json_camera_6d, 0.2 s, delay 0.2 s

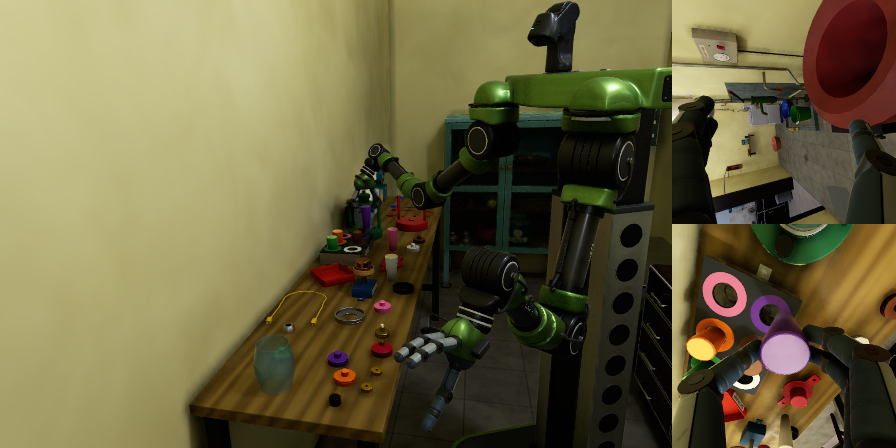R 126 -65 2062, 6 96 28, 97 -12 23, 36, tips 0 -27 145, 12 26 146, -12 25 146. L 128 256 745, -69 53 -50, 30 83 47, 126, tips 0 75 145, 12 -74 147, -12 -74 147. Base. Camera 690, -5 -96 -28
{"right": {"position": [0.126, -0.065, 2.062], "rotation": [-0.250, -0.254, 0.934, 0.967, -0.122, 0.226], "gripper": 0.036, "thumb": [0.000, -0.027, 0.145], "index": [0.012, 0.026, 0.146], "middle": [-0.012, 0.025, 0.146]}, "left": {"position": [0.128, 0.256, 0.745], "rotation": [-0.660, -0.174, 0.731, 0.299, 0.832, 0.468], "gripper": 0.126, "thumb": [0.000, 0.075, 0.145], "index": [0.012, -0.074, 0.147], "middle": [-0.012, -0.074, 0.147]}, "base": [0.000, 0.000, 0.000]}

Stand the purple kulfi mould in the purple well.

{"right": {"position": [0.103, -0.057, 2.056], "rotation": [-0.330, -0.248, 0.911, 0.943, -0.132, 0.305], "gripper": 0.021, "thumb": [0.000, -0.017, 0.143], "index": [0.012, 0.019, 0.145], "middle": [-0.012, 0.017, 0.144]}, "left": {"position": [0.128, 0.256, 0.745], "rotation": [-0.660, -0.176, 0.731, 0.298, 0.831, 0.470], "gripper": 0.126, "thumb": [0.000, 0.075, 0.145], "index": [0.012, -0.074, 0.147], "middle": [-0.012, -0.074, 0.147]}, "base": [0.000, 0.000, 0.000]}
